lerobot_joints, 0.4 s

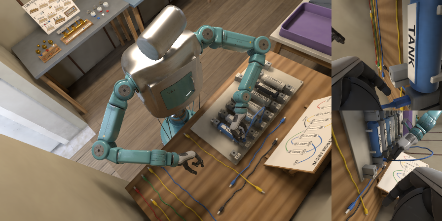R joints 49 57 -54 115 76 -41 -69, 500 -161 184, 70 12 -71, -17 99 0, 18, tips 15 24 124, 15 71 126, 7 44 74. L joints 59 55 -88 114 8 -24 -4, 497 143 98, 78 2 -63, -4 100 -1, 19, tips 15 -24 124, 15 -71 125, 6 -44 71. Torso joints 358. Base. Camera 674 -234 1147, -49 11 -87, 54 82 -20
{"right_j1.pos": 49.4, "right_j2.pos": 56.7, "right_j3.pos": -54.2, "right_j4.pos": 115.2, "right_j5.pos": 75.6, "right_j6.pos": -40.6, "right_j7.pos": -69.5, "right_grip.pos": 19, "right_thumb_x.pos": 15.1, "right_thumb_y.pos": 24.0, "right_thumb_z.pos": 124.3, "right_index_x.pos": 15.1, "right_index_y.pos": 70.6, "right_index_z.pos": 125.8, "right_middle_x.pos": 6.5, "right_middle_y.pos": 43.8, "right_middle_z.pos": 74.4, "left_j1.pos": 59.3, "left_j2.pos": 54.6, "left_j3.pos": -88.3, "left_j4.pos": 114.3, "left_j5.pos": 8.1, "left_j6.pos": -24.3, "left_j7.pos": -4.1, "left_grip.pos": 19, "left_thumb_x.pos": 14.8, "left_thumb_y.pos": -23.7, "left_thumb_z.pos": 124.4, "left_index_x.pos": 15.2, "left_index_y.pos": -71.2, "left_index_z.pos": 125.3, "left_middle_x.pos": 6.2, "left_middle_y.pos": -43.5, "left_middle_z.pos": 70.9, "t1.pos": 357.9, "forward.pos": 0.0, "left.pos": 0.0, "turn_left.pos": 0.0}

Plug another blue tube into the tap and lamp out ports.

{"right_j1.pos": 49.4, "right_j2.pos": 56.7, "right_j3.pos": -54.2, "right_j4.pos": 115.3, "right_j5.pos": 75.6, "right_j6.pos": -40.7, "right_j7.pos": -69.4, "right_grip.pos": 19, "right_thumb_x.pos": 15.0, "right_thumb_y.pos": 24.2, "right_thumb_z.pos": 124.3, "right_index_x.pos": 15.1, "right_index_y.pos": 71.4, "right_index_z.pos": 126.2, "right_middle_x.pos": 6.5, "right_middle_y.pos": 43.8, "right_middle_z.pos": 74.4, "left_j1.pos": 59.3, "left_j2.pos": 60.4, "left_j3.pos": -88.8, "left_j4.pos": 126.4, "left_j5.pos": 4.7, "left_j6.pos": -30.2, "left_j7.pos": -0.6, "left_grip.pos": 18, "left_thumb_x.pos": 14.9, "left_thumb_y.pos": -24.3, "left_thumb_z.pos": 125.0, "left_index_x.pos": 15.2, "left_index_y.pos": -69.7, "left_index_z.pos": 125.2, "left_middle_x.pos": 6.2, "left_middle_y.pos": -43.5, "left_middle_z.pos": 74.0, "t1.pos": 357.3, "forward.pos": 0.0, "left.pos": 0.0, "turn_left.pos": 0.0}
